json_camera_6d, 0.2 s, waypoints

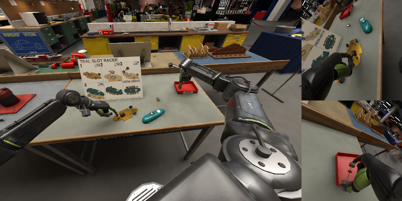R 244 -130 794, -1 72 69, 51 -59 63, 52, tips 15 2 125, 16 92 126, 6 45 63, -10 43 56, -22 42 51. L -266 100 591, -7 77 64, -68 43 -59, 0, tips 33 -78 94, 29 -110 122, 6 -41 64, -10 -38 58, -22 -38 54. Base. Head -30 43. Camera 530, 0 -73 -69
{"right": {"position": [0.244, -0.130, 0.794], "rotation": [-0.863, -0.354, 0.361, 0.506, -0.592, 0.628], "gripper": 0.052, "thumb": [0.015, 0.002, 0.125], "index": [0.016, 0.092, 0.126], "middle": [0.006, 0.045, 0.063], "ring": [-0.010, 0.043, 0.056], "little": [-0.022, 0.042, 0.051]}, "left": {"position": [-0.266, 0.100, 0.591], "rotation": [0.730, 0.474, -0.492, -0.680, 0.434, -0.591], "gripper": 0.000, "thumb": [0.033, -0.078, 0.094], "index": [0.029, -0.110, 0.122], "middle": [0.006, -0.041, 0.064], "ring": [-0.010, -0.038, 0.058], "little": [-0.022, -0.038, 0.054]}, "base": [0.000, 0.000, 0.000], "head": [-0.528, 0.756]}

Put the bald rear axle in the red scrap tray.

{"right": {"position": [0.273, -0.142, 0.806], "rotation": [-0.825, -0.395, 0.403, 0.565, -0.572, 0.595], "gripper": 0.036, "thumb": [0.017, 0.038, 0.121], "index": [0.018, 0.057, 0.123], "middle": [0.006, 0.044, 0.062], "ring": [-0.010, 0.043, 0.056], "little": [-0.021, 0.041, 0.052]}, "left": {"position": [-0.266, 0.100, 0.591], "rotation": [0.730, 0.473, -0.492, -0.680, 0.434, -0.591], "gripper": 0.000, "thumb": [0.033, -0.079, 0.095], "index": [0.028, -0.109, 0.122], "middle": [0.006, -0.041, 0.063], "ring": [-0.010, -0.038, 0.058], "little": [-0.022, -0.037, 0.055]}, "base": [0.000, 0.000, 0.000], "head": [-0.527, 0.756]}
